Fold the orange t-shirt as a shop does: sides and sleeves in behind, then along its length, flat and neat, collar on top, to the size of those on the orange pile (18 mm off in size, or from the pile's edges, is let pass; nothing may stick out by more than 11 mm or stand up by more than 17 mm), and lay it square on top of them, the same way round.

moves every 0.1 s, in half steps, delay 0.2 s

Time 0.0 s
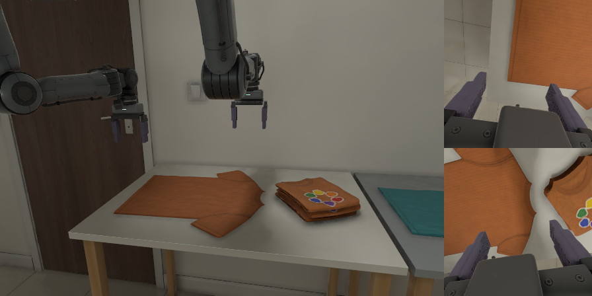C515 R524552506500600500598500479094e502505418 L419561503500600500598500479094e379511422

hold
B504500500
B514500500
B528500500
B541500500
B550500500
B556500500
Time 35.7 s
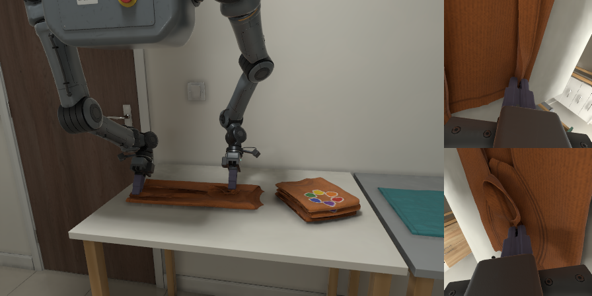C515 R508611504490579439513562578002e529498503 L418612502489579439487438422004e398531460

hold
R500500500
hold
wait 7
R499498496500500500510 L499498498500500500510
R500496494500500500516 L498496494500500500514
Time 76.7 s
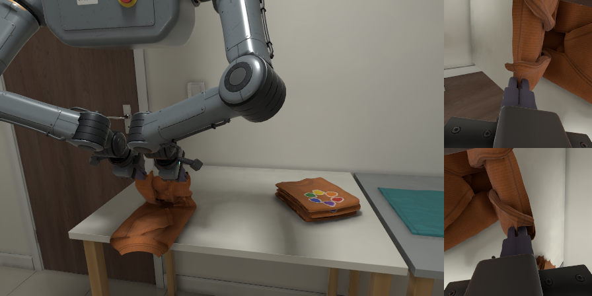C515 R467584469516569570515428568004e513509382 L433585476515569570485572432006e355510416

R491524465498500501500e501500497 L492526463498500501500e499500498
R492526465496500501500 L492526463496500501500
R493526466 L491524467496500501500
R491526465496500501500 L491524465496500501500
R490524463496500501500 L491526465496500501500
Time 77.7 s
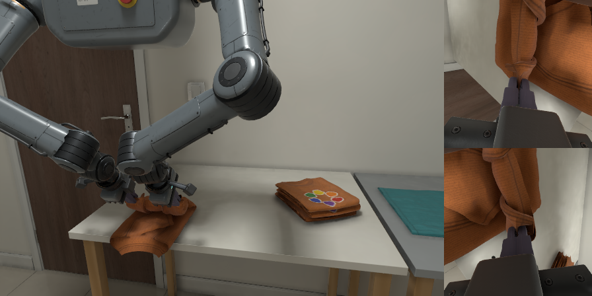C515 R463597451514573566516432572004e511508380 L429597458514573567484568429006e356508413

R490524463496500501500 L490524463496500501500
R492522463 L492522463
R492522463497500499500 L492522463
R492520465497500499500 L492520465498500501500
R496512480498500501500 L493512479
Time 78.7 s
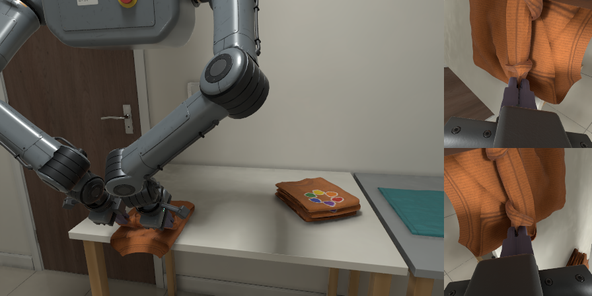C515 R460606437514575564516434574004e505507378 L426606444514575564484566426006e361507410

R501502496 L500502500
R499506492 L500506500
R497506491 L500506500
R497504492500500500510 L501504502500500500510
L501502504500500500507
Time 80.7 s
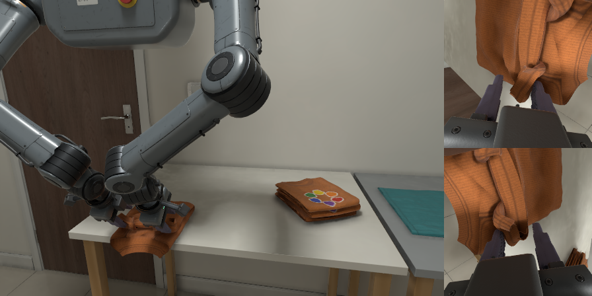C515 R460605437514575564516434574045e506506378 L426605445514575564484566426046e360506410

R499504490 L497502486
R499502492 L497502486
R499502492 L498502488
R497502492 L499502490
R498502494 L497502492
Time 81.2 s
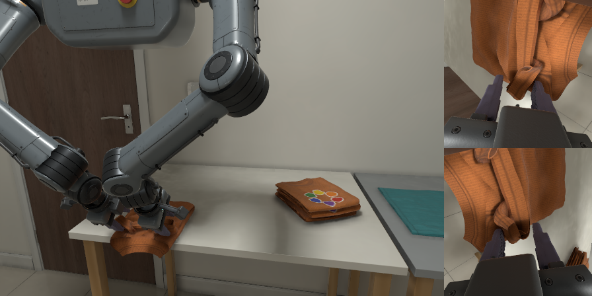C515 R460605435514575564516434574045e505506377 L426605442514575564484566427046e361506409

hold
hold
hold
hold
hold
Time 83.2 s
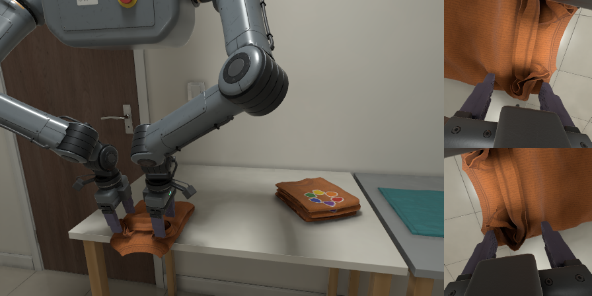C515 R458607436497598518521483596070e514507379 L427607442510598515479516404070e353507414

R499506496475500506500 L498506494475500506500
R499504490478500505500 L498504488478500505500
R496502482484500503500 L496502482484500503500e503500501
R494500477 L495502478
R494502475498500501500 L492502475
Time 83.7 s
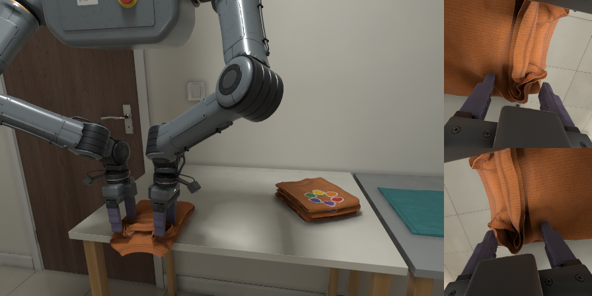C515 R458609435491599494521508597070e511509381 L427609441505599490479492403070e356509415

R496504474 L493502473
R496502476 L494502477
R496502476 L492502477
R498502475 L490502476
R497502473 L488504477
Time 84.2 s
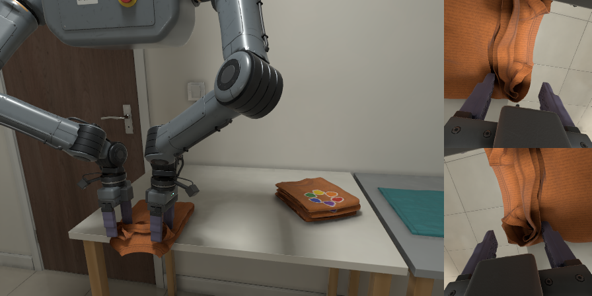C515 R456610428491599492521510597070e511507379 L425610435505599489479490403070e354507414

R499504477 L491504480
R499504485 L494502487
hold
hold
hold
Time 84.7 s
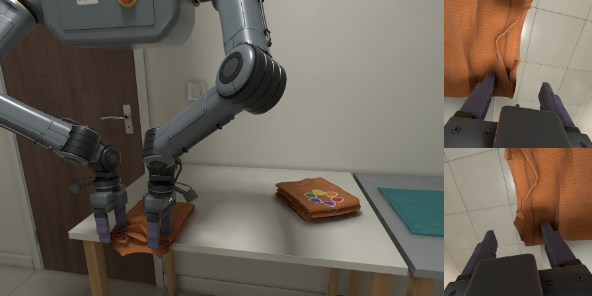C515 R456611422491599492521510597070e512505377 L423610429505599489479490403070e353505413

hold
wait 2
R499492498504500501504 L501494497501500497504
R499484496509500501509 L501486496506500494509
R499484492516500503500 L497484492513498489500
R499488492522500503514 L497486491519498487514
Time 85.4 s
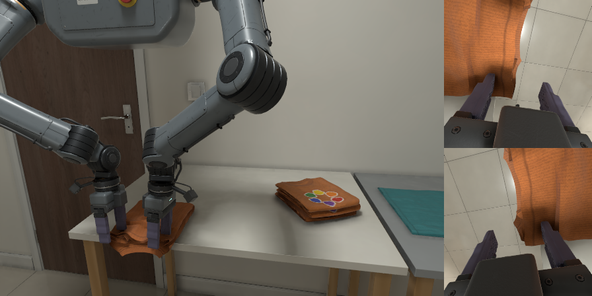C515 R456609422491599494521508597070e514504376 L423609430506599490479492403070e351504412

R498494488527500504500 L496494489523500486500
R498500488530500503519 L494502489527502485505
R500506487532500502500 L496506489528502484500
R500510487534498501508 L494510489530502484505
R501512489534498501500 L497512491530502484500
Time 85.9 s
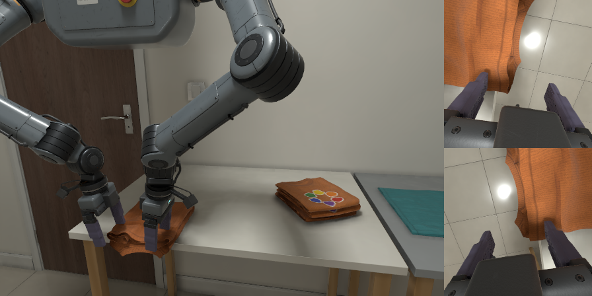C515 R456607420488598514521488597086e518499373 L422607427517598508479512403089e346499411

R499512492532498502500 L495512491528502484500
R503512495532496502500 L496512495528502484500
R504512499534496501500 L496512499528504484500
R504510501534496501500 L497510503528506484500
R503510503532494502500 L496510506528506484500
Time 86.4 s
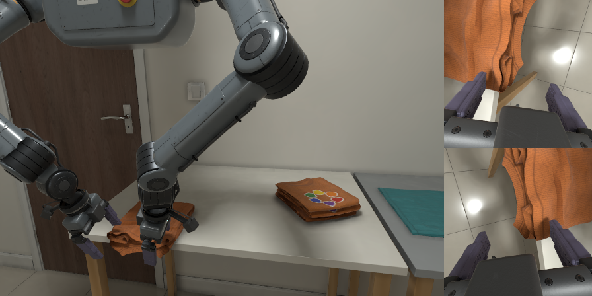C515 R456611417485587547519456588094e519499373 L421611424533587537481544412094e346499411

R505512503532494502500 L497512505528506484500
R507512502532494502500 L497512505528506484500
R506512504532492500500 L498512507529508486500
R504512507532492500500 L496510508529508486500
R507510508532492500500 L497510509527508487500
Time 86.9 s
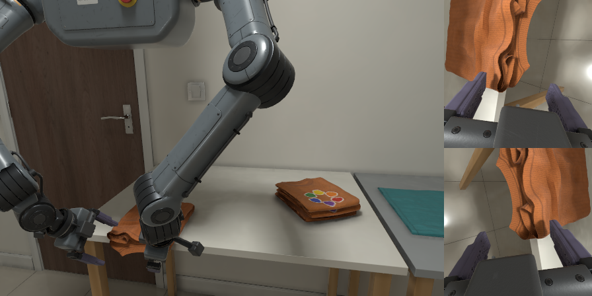C515 R458614418481570569516433573094e514503375 L420614426546570554485567427094e351503411

R507508508529492499500 L497510509525508487500
R505508509525494498500 L500508513524506490500
R503506509521494499500 L501506510520506491500
R502504506513496500500 L501504504511504496500
L501502502504500499500
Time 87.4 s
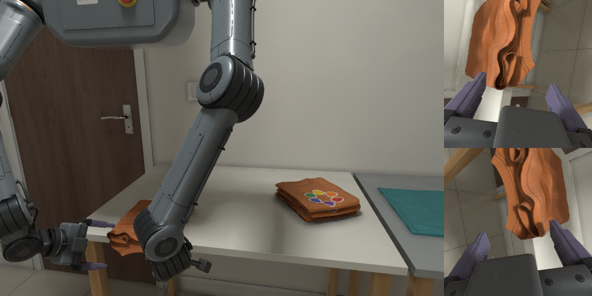C515 R459617420475548584511415552094e502510382 L419617428558548566489585448094e365510412

R499500498
hold
hold
hold
R499500509 L503500508
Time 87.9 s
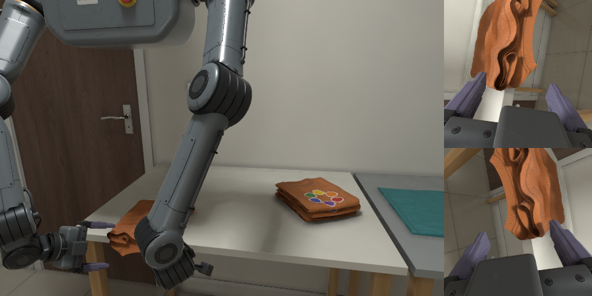C515 R459617420474544586510413547094e498512385 L419617429559543568490588453094e370512413

R498502520 L506500517
R499502530 L509502527
R500502532 L512502530
R501502529 L515500527
R499500530 L515500525
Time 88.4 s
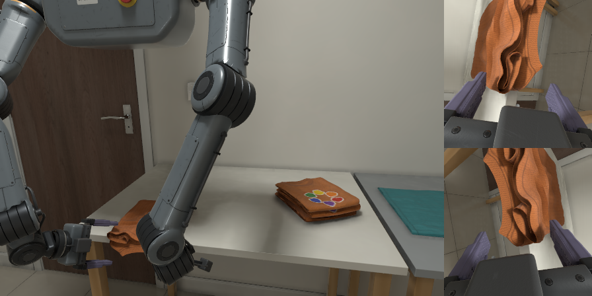C515 R459617426474544586511413547094e501513385 L421617434559543568490588453094e367513415

R497498528 L515500525
R499498523 L511498522
R497496518 L509496514
R497496511500500500491 L507496508500500500491
R499494504 L504494505
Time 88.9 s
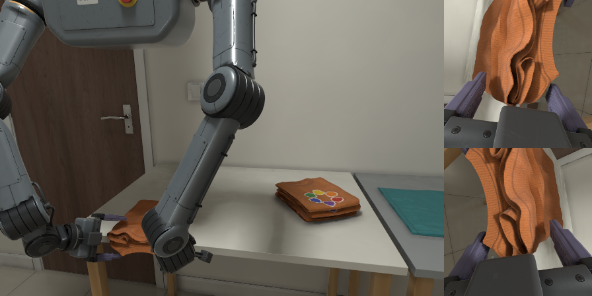C515 R458617433474544586510413548094e505514386 L425617440559543568490588453094e364514417

R501492502500500500480 L500492500500500500480
R499490496 L499490496
R498490494500500500486 L500490494500500500469
R500490494 L500490494
R501490496502500499488 L499490496500500500485
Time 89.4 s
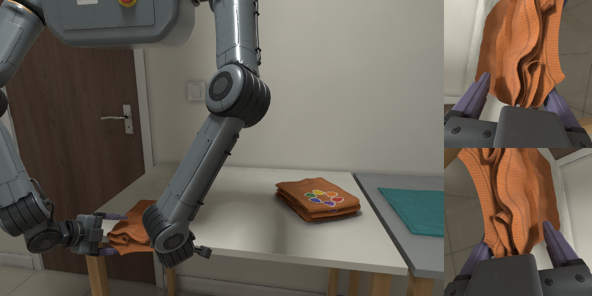C515 R458615433474544586510413548064e507512385 L425615440559544568490587453067e362513417

R499492496 L499492496
R497492499500500500489 L499494498500500500489
R499494496 L499494498
R502496499502500499490 L499496496500500500490
R499498496 L499498496
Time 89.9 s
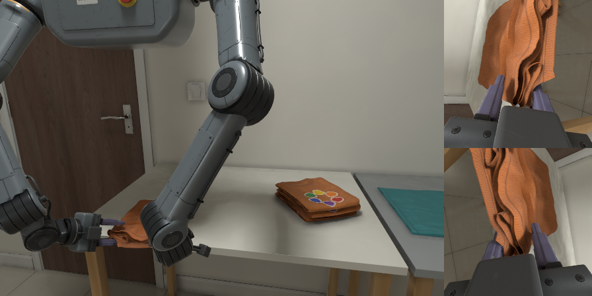C515 R458613431474544586510413548041e509511384 L425613439559544568490587452041e360511416

L499498498
R500500500
hold
hold
hold
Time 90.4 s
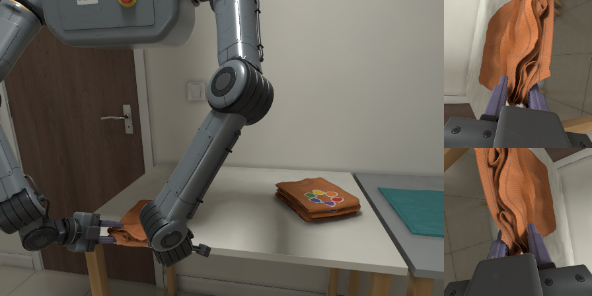C515 R458612431474543586510412547031e508511383 L424612438559544568490587452031e360511416

R499502498500500500490 L500502500500500500491
R499502498500500500490 L502504499500500500483
R499504498500500500490 L499504498
R502506499500500500490 L499504498500500500469
R499506498498500501490 L499506498
R499506498498500501490 L500506500
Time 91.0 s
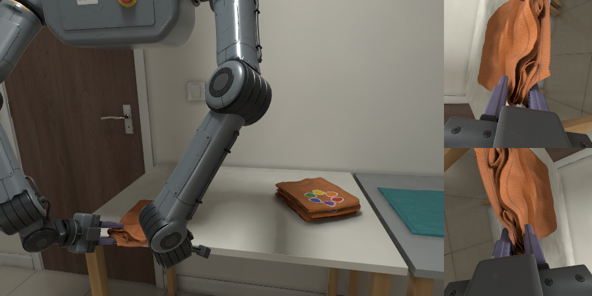C515 R458613431474543586510412547021e507511384 L425613437559544568490587452026e360511416

R500504500500500500491 L500504500
R500502500500500500494
R500502500500500500495
hold
hold
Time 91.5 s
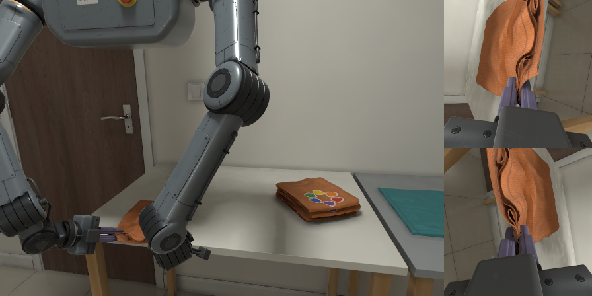C515 R458614430474543586510412547009e506512384 L425614437559544568490587452009e362512416

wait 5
R501486502494500500500 L500486500496500501500
R500472500490500501500 L500472500491500503500
R501466497489500504500 L499468498488500502500
R499466498489500504500 L497466499488500502500
R500466500489500504500 L500466500488500502500
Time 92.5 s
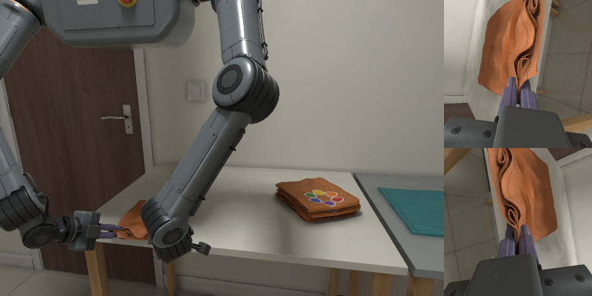C515 R458610430473548584511415552009e515508381 L425610437559548566489585448009e353508416

R498466501489500504500 L500466500488500502500
R499466503488500502500 L501466502488502502500
R501468504488500502500 L501466504489502504500
R501468504489500504500 L501468504489500504500
R502468506487500504500 L502468506486500503500
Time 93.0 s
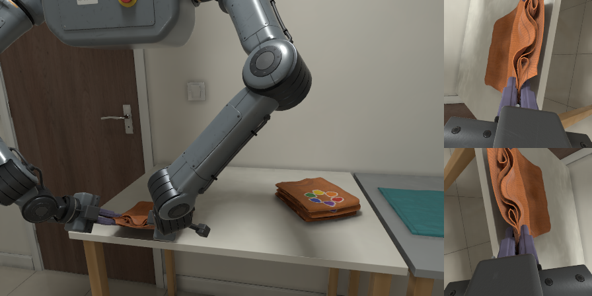C515 R458601430472556578513421560009e525503378 L425602437558555560487579440009e342503418

R503468508486500503500 L501468508486500503500
R501468510484500503500 L501468510484500503500
R501468510485500505500 L503468509484500503500
R504468511485500505500 L504468511484500503500
R504470513484500503500 L503470514482500504500
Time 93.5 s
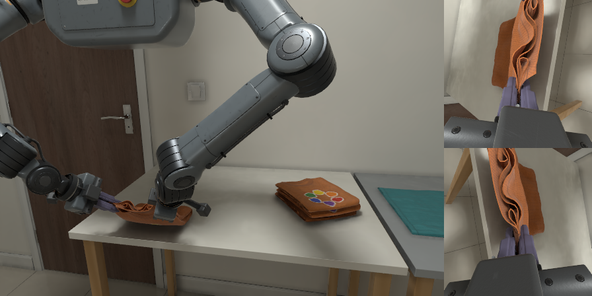C515 R458592433470566569516432572009e536496377 L425592439556566550484568428009e331496422

R503470516482500504500 L503472516482500504500
R503472516480500504500 L503472516482500504500
R506474517480500504500 L504472518480500504500
R504474520480500504500 L505474522480500504500
R506474523480500504500 L506476523480500504500
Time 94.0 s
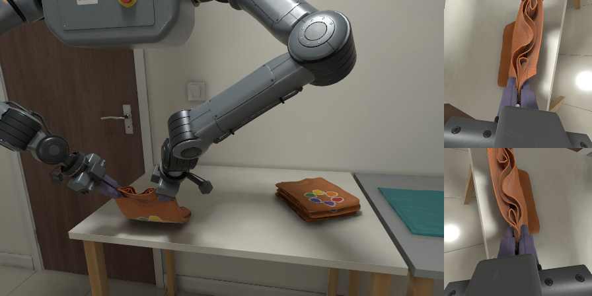C515 R459584436468575558517444581009e543493378 L426584443554574540482556419009e325493426

R506476525480500504500 L506476523478500505500
R506478525480500504500 L506478523478500505500
R504480524478500505500e523510524 L506480525478500505500
R504482526478500505500e524512528 L507480527478500505500
R508482529479500507500e522510528 L508482529478500505500
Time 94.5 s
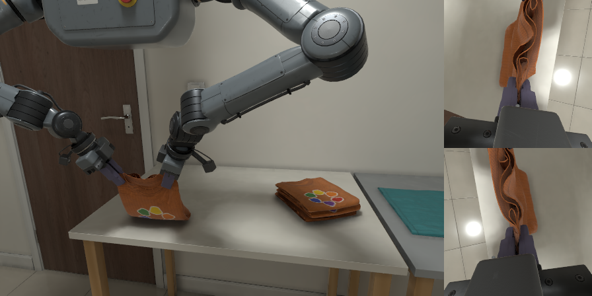C515 R460577442465583543519461590009e549492381 L427577449550583524480538410009e321492432

R508484529479500507500e525512532 L507486527478500505500
R506486530478500505500e526518540 L508488529478500505500
R506488530478500505500 L508488531478500503500
R504490532478500505500 L508488531480500503500
R506492530480500504500e530526572 L508492529480500504500e501524580
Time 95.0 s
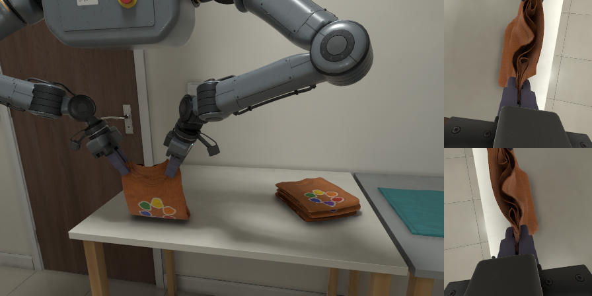C515 R462572451460588524521484596009e557497393 L429572458546589505479516404008e319496445

R505494528481500506500e528532585 L509494527480500504500e513532590
R507494527481500506500e518538591 L507494527480502504500e524538591
R510498518484500503500e508530569 L499498517484502503500e522530566
Re501516534 L496502506491500503500e512514530
R498502494496498501500 Le505504509
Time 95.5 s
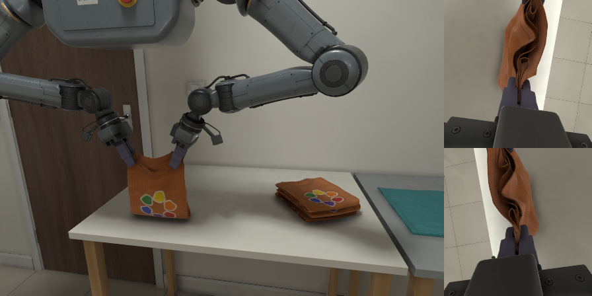C515 R464570460457590509522501598009e562505413 L431570467543590490479500402008e322504466

R496500495
R498500501
hold
hold
hold
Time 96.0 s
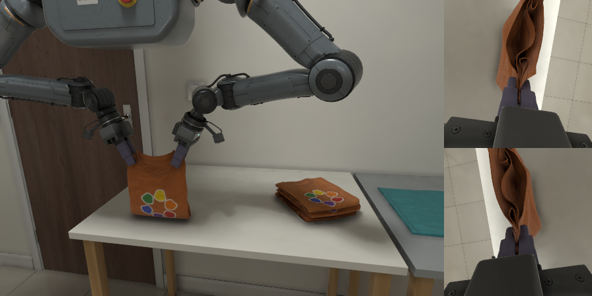C515 R464570460457590507521503598009e562505414 L431570467542590488479497402008e322504467

hold
hold
hold
hold
hold
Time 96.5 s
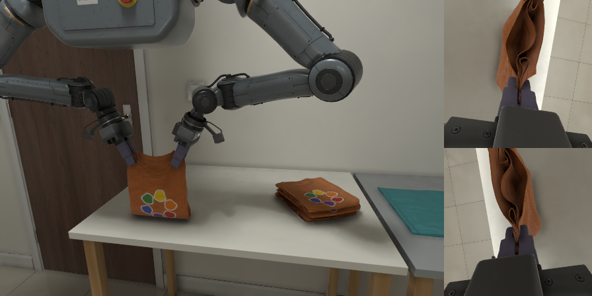C515 R464570459456590506521503598009e562505414 L431570466542590488479497402008e323504467

hold
R500492500e500494500 L500492500e500494500
R500478500e500480500 L500478500e500480500
R500464500e501466502 L500464500e500466500
R500454500e501460504 L500454500e501460502
R500452500e501460504 L500450500e501458504
R500454500e501460502 L499454498e501460502
